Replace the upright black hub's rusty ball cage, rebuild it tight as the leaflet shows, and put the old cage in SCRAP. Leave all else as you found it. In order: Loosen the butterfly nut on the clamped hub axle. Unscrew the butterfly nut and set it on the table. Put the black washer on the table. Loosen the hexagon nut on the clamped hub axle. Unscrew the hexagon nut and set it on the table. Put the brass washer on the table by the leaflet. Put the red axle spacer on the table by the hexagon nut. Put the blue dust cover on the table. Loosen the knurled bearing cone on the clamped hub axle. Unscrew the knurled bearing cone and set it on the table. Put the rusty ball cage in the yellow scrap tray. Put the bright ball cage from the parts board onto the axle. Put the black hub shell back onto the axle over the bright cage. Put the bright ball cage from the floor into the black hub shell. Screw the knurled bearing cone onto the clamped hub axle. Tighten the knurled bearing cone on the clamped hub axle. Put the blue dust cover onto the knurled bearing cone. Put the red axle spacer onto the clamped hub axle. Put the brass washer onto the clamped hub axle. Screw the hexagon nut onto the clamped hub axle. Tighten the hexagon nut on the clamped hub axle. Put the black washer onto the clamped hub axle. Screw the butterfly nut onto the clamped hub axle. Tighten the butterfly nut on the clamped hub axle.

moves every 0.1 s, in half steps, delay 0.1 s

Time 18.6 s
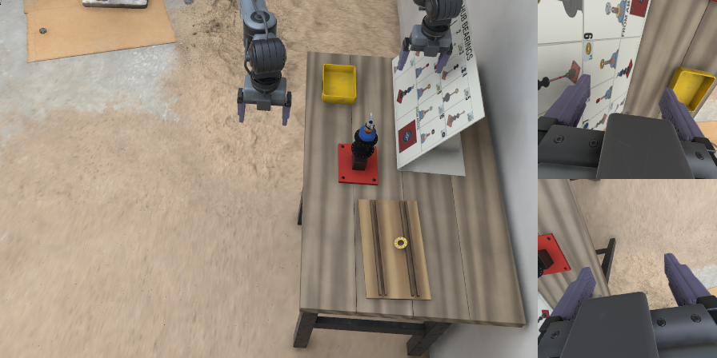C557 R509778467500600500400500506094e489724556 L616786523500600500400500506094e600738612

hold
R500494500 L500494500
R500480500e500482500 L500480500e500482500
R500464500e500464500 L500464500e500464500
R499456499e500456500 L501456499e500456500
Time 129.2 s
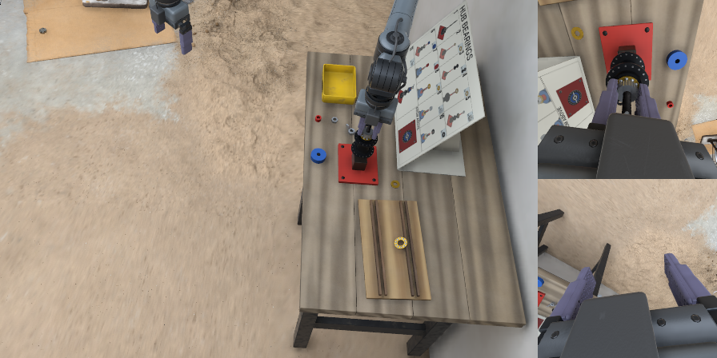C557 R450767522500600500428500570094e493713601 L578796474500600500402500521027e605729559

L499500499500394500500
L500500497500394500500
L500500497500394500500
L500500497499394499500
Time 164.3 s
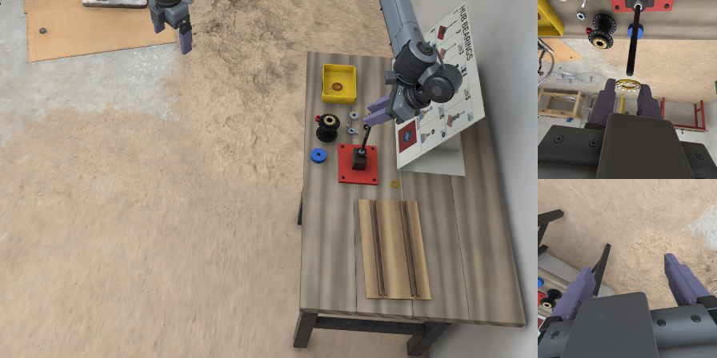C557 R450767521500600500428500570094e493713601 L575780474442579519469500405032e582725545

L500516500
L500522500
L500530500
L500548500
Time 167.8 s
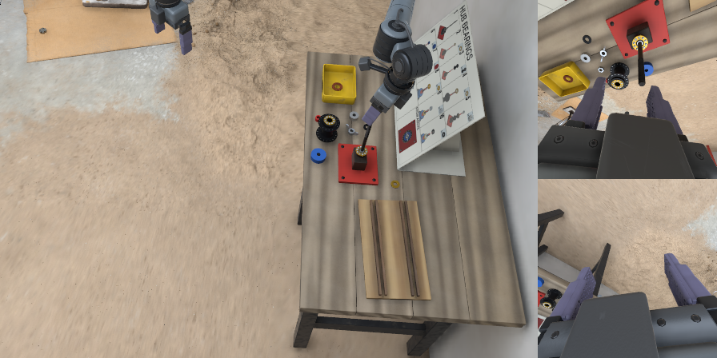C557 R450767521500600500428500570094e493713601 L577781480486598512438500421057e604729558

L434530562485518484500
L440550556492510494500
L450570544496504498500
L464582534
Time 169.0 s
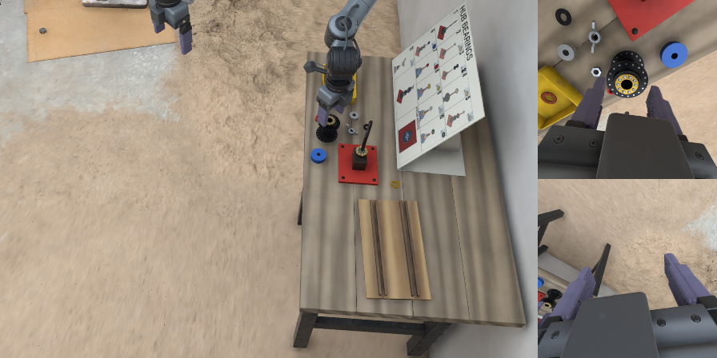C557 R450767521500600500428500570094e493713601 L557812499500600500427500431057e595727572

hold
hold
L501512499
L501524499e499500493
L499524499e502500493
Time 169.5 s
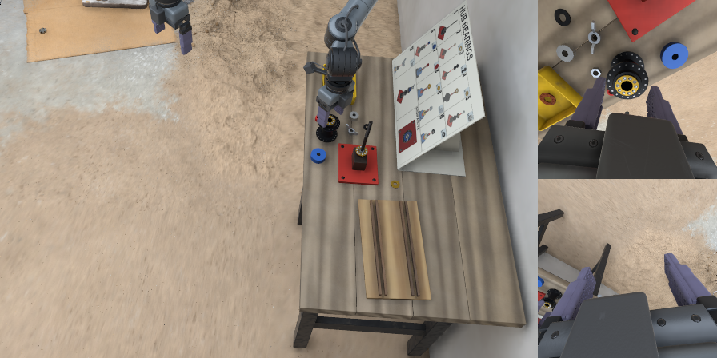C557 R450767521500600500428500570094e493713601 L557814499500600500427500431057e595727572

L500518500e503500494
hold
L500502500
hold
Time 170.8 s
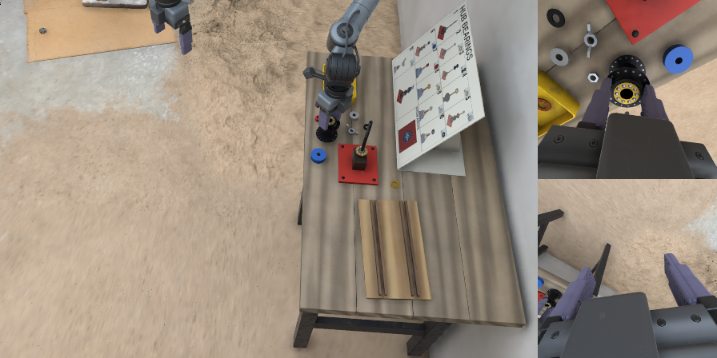C557 R450767521500600500428500570094e493713601 L557818499500600500427500431042e595727571

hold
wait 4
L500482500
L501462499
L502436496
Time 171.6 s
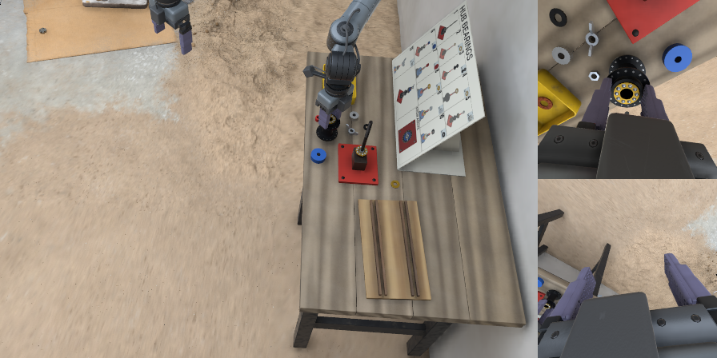C557 R450767522500600500428500570094e493713601 L557815499500600500427500431042e596727571

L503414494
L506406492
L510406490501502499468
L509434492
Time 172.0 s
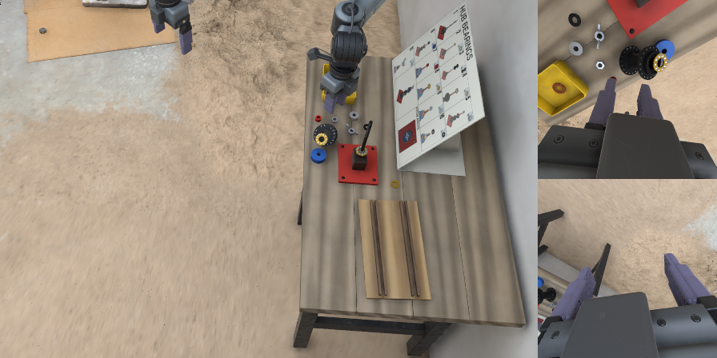C557 R450767521500600500428500570094e493713601 L558797497500600499427499431032e606728569

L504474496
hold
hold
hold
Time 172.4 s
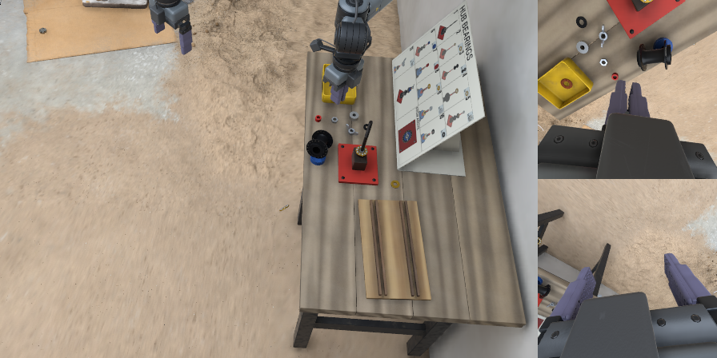C557 R450767521500600500428500570094e493713601 L559791497500600500427500432000e612728565

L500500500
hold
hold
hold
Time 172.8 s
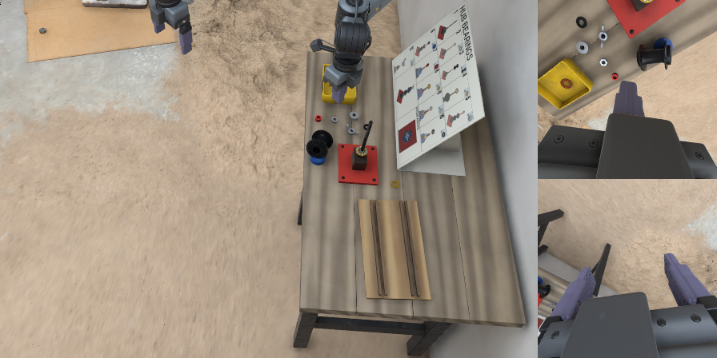C557 R450767521500600500428500570094e493713601 L559791497500600500427500432000e612728565

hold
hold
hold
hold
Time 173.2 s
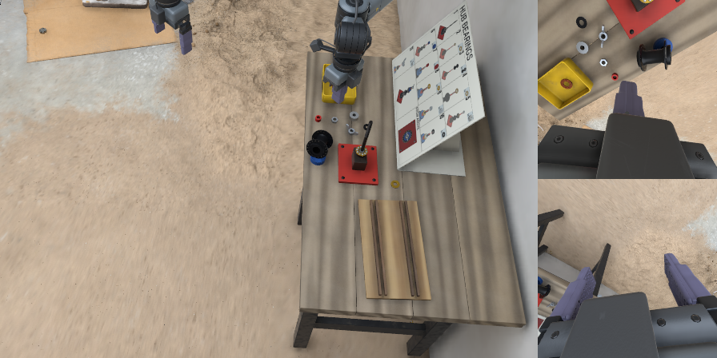C557 R450767521500600500428500570094e493713601 L559791497500600500427500432000e612728565

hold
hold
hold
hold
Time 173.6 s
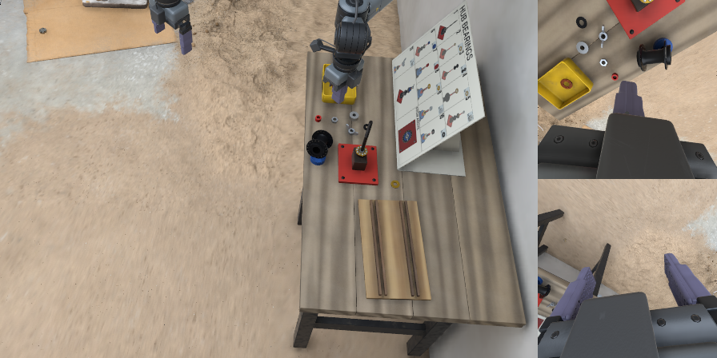C557 R450767521500600500428500570094e493713601 L559791497500600500427500432000e612728565

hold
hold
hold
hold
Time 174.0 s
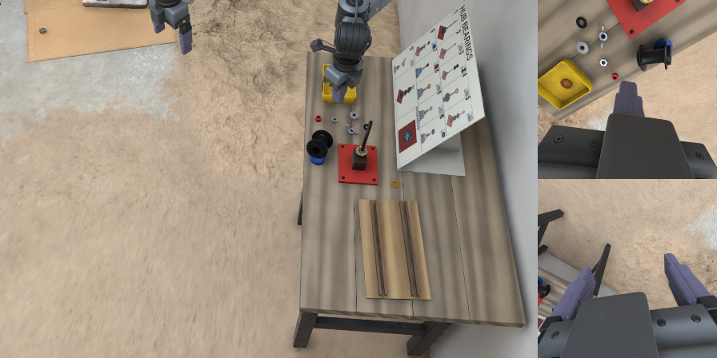C557 R450767521500600500428500570094e493713601 L559791497500600500427500432000e612728565

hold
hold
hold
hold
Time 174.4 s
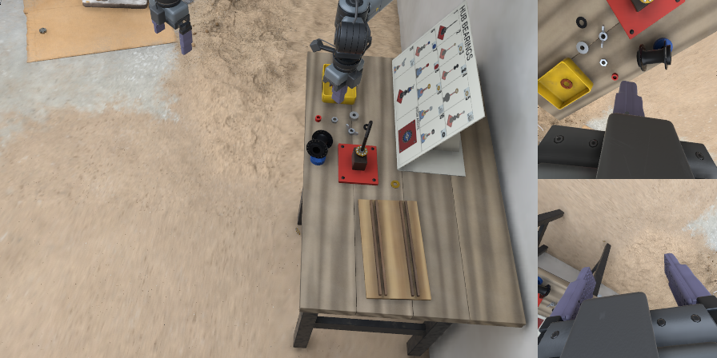C557 R450767521500600500428500570094e493713601 L559791497500600500427500432000e612728565

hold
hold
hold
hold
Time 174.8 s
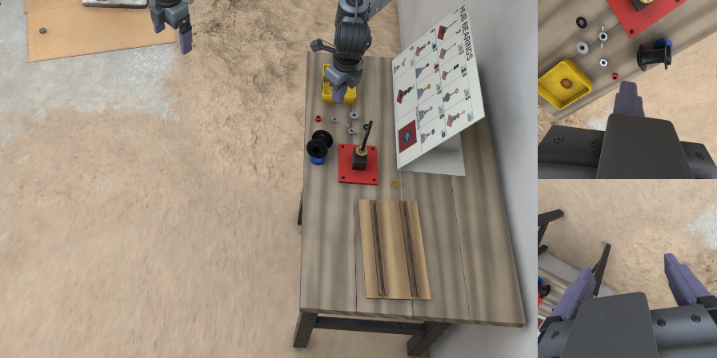C557 R450767521500600500428500570094e493713601 L559791497500600500427500432000e612728565

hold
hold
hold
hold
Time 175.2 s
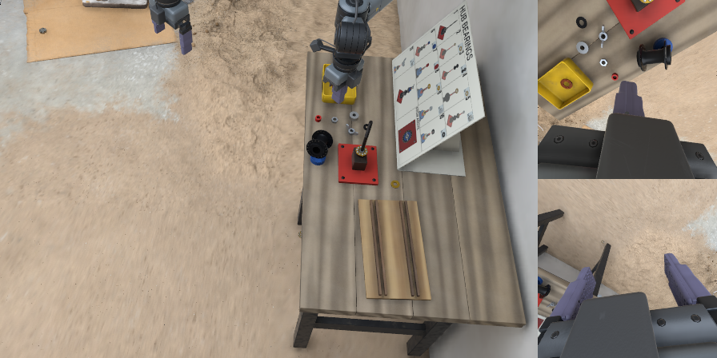C557 R450767521500600500428500570094e493713601 L559791497500600500427500432000e612728565

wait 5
L493508490503512503500
L487520477507528504540
L476532465512550507540
L470540457518570510540
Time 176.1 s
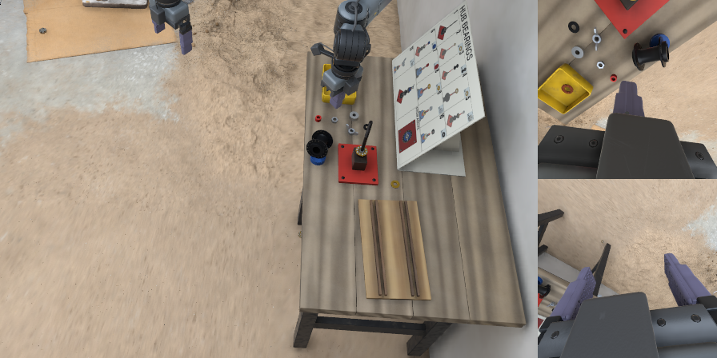C557 R450767522500600500428500570094e493713601 L557794493498600504417501444000e607728565

L468544454522578509540
L470542454524578505540
L477538455523574501540
L480534458520566501540
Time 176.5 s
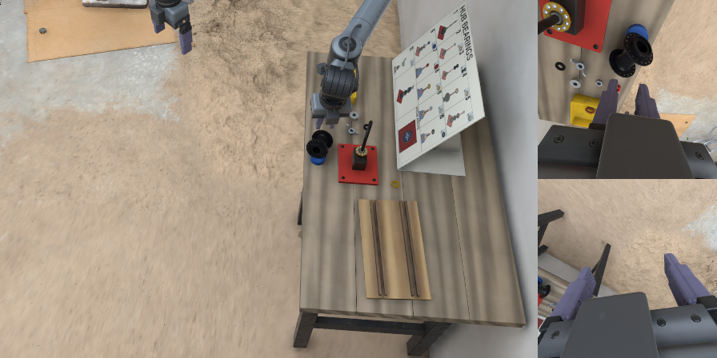C557 R450767521500600500428500570094e493713601 L550803483500598522400501498034e591727551

L484530466516552499540
L488524473511540498527
L494518481507526496500
L495510489504514499500
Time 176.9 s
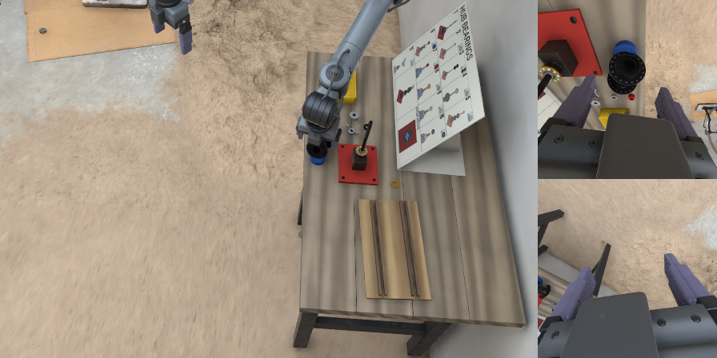C557 R450767521500600500428500570094e493713601 L547809476512594531406500535082e583721532

L497504494
hold
L500502500500500500500
hold
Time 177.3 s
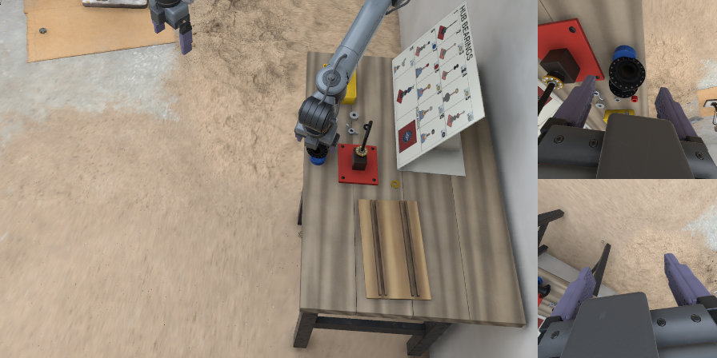C557 R450767521500600500428500570094e493713601 L546810475513594532408500539082e581719527

L500500500
L501502501
L503514506
L503526509
L505538511
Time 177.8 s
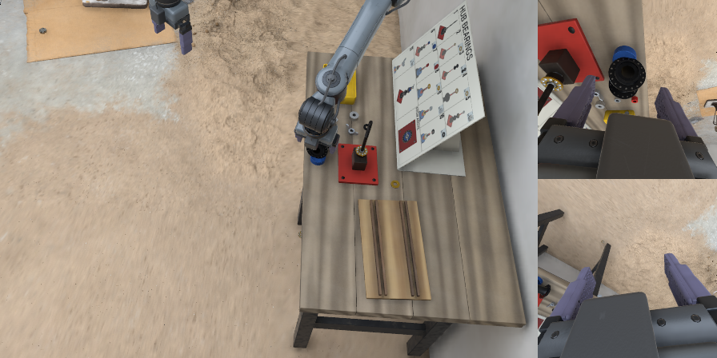C557 R450767521500600500428500570094e493713601 L547812475513594532408500539082e581719527

L507546513
L507544513
L505536511
L504524507
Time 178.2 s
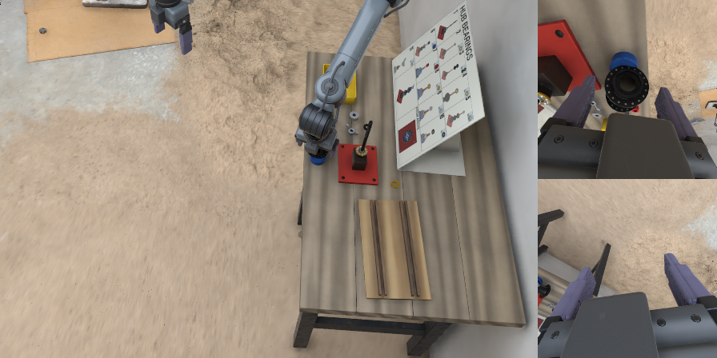C557 R450767521500600500428500570094e493713601 L548822479513594532408500539082e579716523

L503516506
hold
hold
L500500500
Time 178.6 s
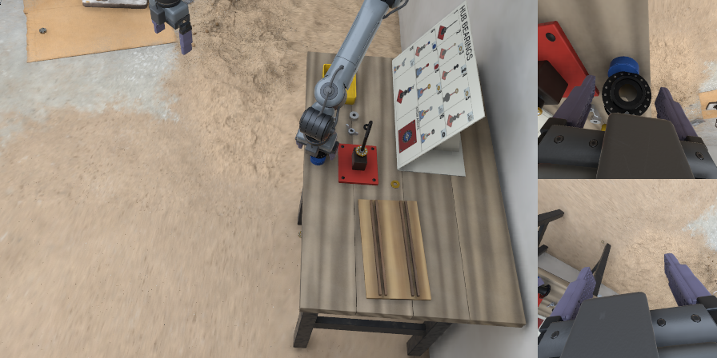C557 R450767521500600500428500570094e493713601 L548825480513594532408500539082e578715521

L500500500500500500460
L500500500500500500460
L500500500500500500460
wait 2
L500500500500500500460
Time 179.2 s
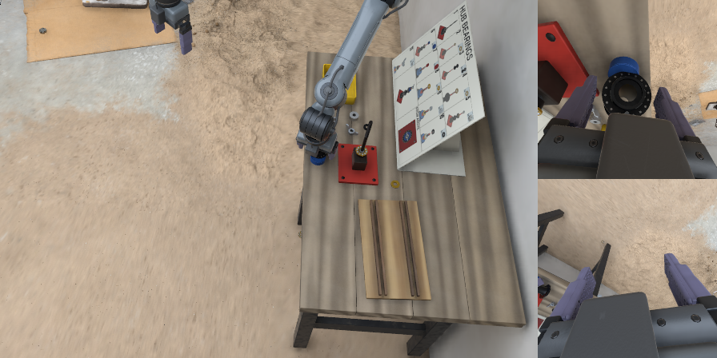C557 R450767521500600500428500570094e493713601 L548825480513594532408500539071e578715521

L500500500500500500460
L500500500500500500490
L500500500500500500490
L500500500500500500490
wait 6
Le509500495
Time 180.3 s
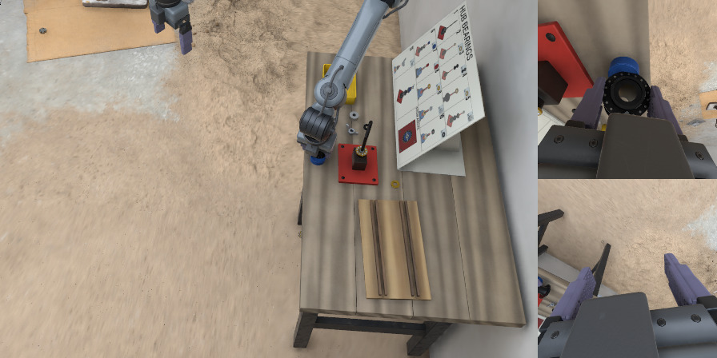C557 R450767521500600500428500570094e493713601 L548825480513594532408500539057e578715521

L499494499497500500500
L500480497494496503500
L499470501487492507500
L501470504476484509500
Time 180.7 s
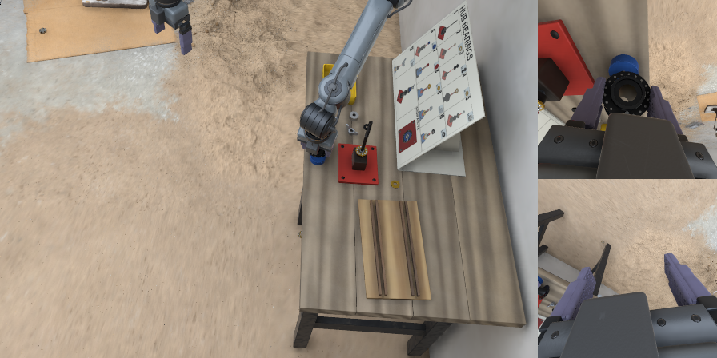C557 R450767521500600500428500570094e493713601 L548822479511595528407500537057e582718525

L503476506467478509500
L504480510460474510500
L505486514453470511500
L508490520452470510500
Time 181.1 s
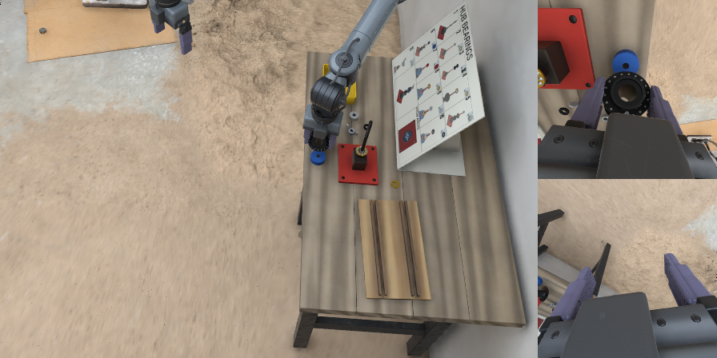C557 R450767521500600500428500570094e493713601 L549817481501600503402501520057e594727546

L508492520450470505500
L506490519449468501500e557500537
L508492523449468501500
L509494524449468498500
